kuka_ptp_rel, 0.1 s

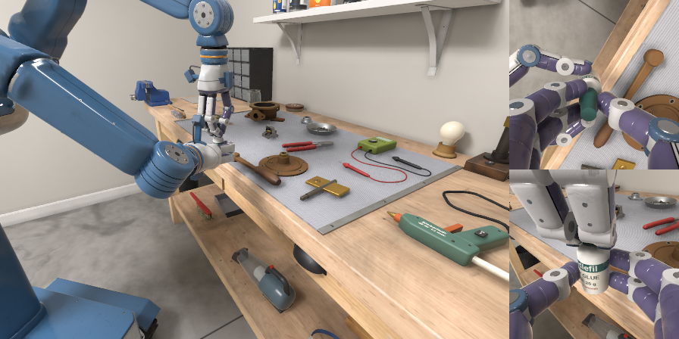R joints 103 -16 52 94 -72 -39, 656 157 79, 0 98 -20, 100 0 0, 21, tips 0 -19 145, 12 19 146, -12 19 146. L joints 130 -8 62 3 -68 -103, 658 168 124, -2 5 -100, 31 95 4, 6, tips 0 10 145, 12 -14 147, -12 -13 146. Torso joints 718. Camera 878 -405 305, -20 88 -43, 97 23 0

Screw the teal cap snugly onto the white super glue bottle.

R: PTP_REL {A1 0.08, A2 0.00, A3 0.13, A4 0.04, A5 -0.02, A6 -0.08}
R: GRIP(6.7)
L: PTP_REL {A1 -0.08, A2 0.03, A3 -0.23, A4 0.12, A5 -0.23, A6 -4.23}
L: GRIP(0.0)
